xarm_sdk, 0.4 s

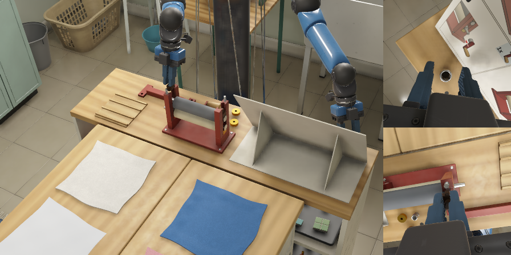R 570 -153 217, 23 -9 -97, -37 -93 -1, 11. L 642 465 56, 40 18 -90, 39 -92 0, 39. Base. Camera 1963 204 1342, -71 -15 -69, -14 99 -7
right.set_servo_cartesian([570.1, -152.8, 216.6, -179.7, -14.2, -21.9])
right.set_gripper_position(97)
left.set_servo_cartesian([642.3, 465.1, 55.9, -179.8, -26.1, 23.1])
left.set_gripper_position(351)
base.move(0.0, 0.0, 0.0)

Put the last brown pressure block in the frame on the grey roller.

right.set_servo_cartesian([569.7, -153.0, 210.5, -179.9, -14.2, -22.0])
right.set_gripper_position(53)
left.set_servo_cartesian([641.7, 463.2, 45.2, -179.9, -26.1, 23.1])
base.move(0.2, -0.1, 0.0)
